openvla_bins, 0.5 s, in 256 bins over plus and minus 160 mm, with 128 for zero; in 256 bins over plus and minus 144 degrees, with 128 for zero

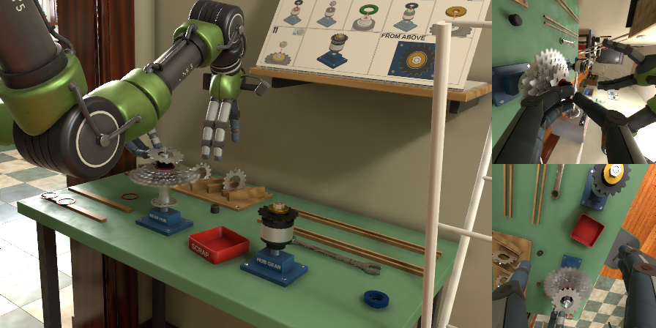R -42 -41 964, -5 96 28, -27 26 -93, 126, tips 0 -75 146, 12 74 147, -12 74 147. L -196 -38 1062, 73 52 -45, 26 -82 -51, 0, tips 0 6 145, 12 -7 146, -12 -6 147. Base. Camera 435, 5 -96 -28

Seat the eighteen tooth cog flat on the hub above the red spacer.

128 128 128 128 128 128 255 128 128 128 128 128 128 128 128 128 127 133 128 128 128 128 0 128 128 128 128 128 128 128 128 128 128 128 128
